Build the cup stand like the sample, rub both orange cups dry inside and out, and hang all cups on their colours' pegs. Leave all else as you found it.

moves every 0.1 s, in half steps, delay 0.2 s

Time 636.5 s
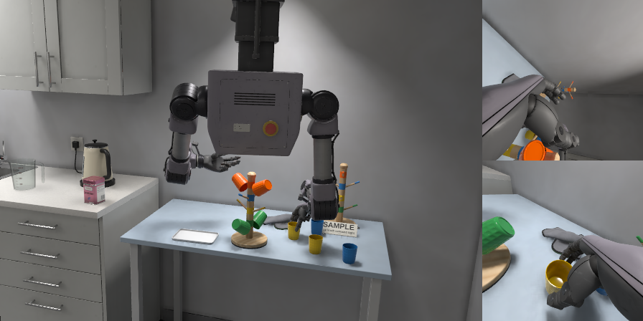C513 R561681704463593497492500600063t515507625i524585625m505586625r489541566l473538560e570623603 L488609730582465455443453433071t515496625i524410626m505410625r489459566l473462559e437609652

Rt500503500i500495500m500495500
Rt500504500i500495500m500495500
Rt500504500i500495500m500495500
Rt500499500i500499500m500495500
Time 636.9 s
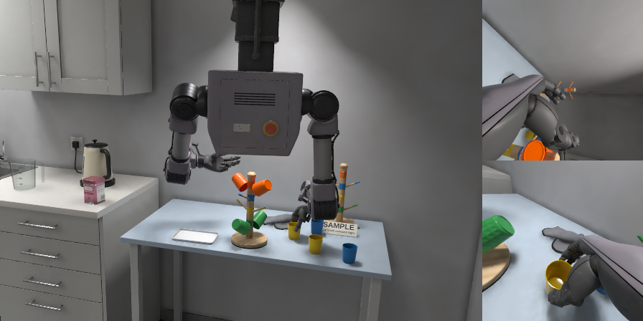C513 R561681704463593497492500600054t515511625i523580625m505580625r489541566l473538560e570623603 L488609730582465455443453433071t515496625i524410626m505410625r489459566l473462559e437609652

Rt500504500i500499500m500499500l500500499
Rt501509499i500497499m500498499r500500498l500500498
Rt501514499i500495500m500497499r500500497l500500497
Rt501512499
Rt500512499i499493500m500493499r500500497l500500498
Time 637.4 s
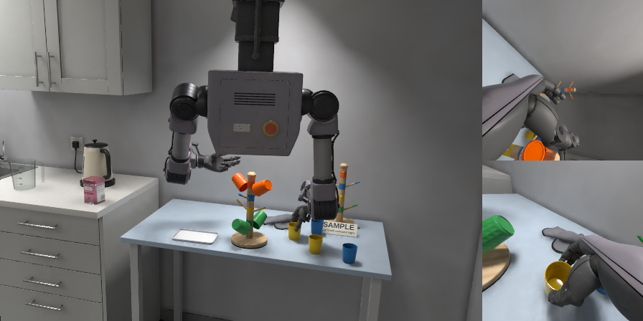C513 R561681704463593497492500600052t515512625i523578625m505578625r489541565l473538559e570623603 L488609730582465455443453433071t515496625i524410626m505410625r489459566l473462559e437609652

Ri499492499r500500497l500500498
Rl500500498
R498496501t501512499r500500497l500500498
R498474501 L499494506503494501500t500498500m500501500
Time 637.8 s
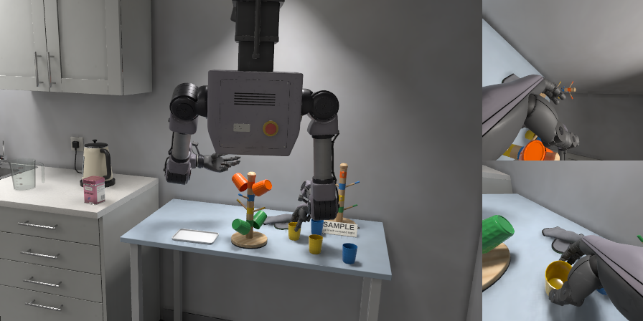C513 R561681704463593497492500600050t515512624i523578626m505578625r489541561l473538556e570623603 L488609730582465455443453433071t515496625i524410626m505410625r489459566l473462559e437609652

R496448505501500504500r500501497l500501498 L499488510508488502500t500493500i500502500m500504500r500500499l500500499
R491432515502498511500 L500486507513482501500t499500500i500501500m500501500r500501500l500500501
R483426525503494519500 L501488504514476500500t500501500m500499500
R473422539506492532500r500501498l500501498 L499494498516472499500l500500501
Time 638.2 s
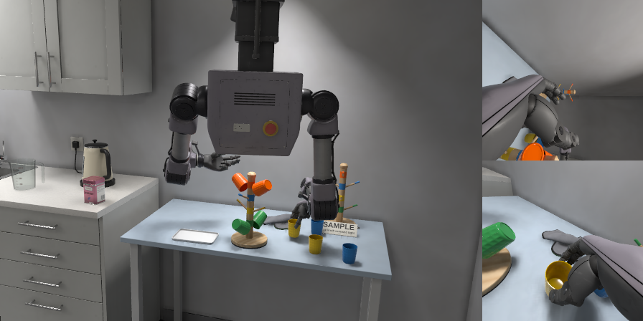C513 R560674705461592497492499600050t515512625i523577626m505578625r488541558l473538554e571623603 L488608731585468458447455428066t515493625i524411626m505412625r489459565l473462559e437610650

R464424547509492539500 L497502492518472498500
R454422551510492548500 L493512485519474500500t500501500
R448420548510492553500 L490516480517474501500
R444416542512490554500 L484516475517472501500
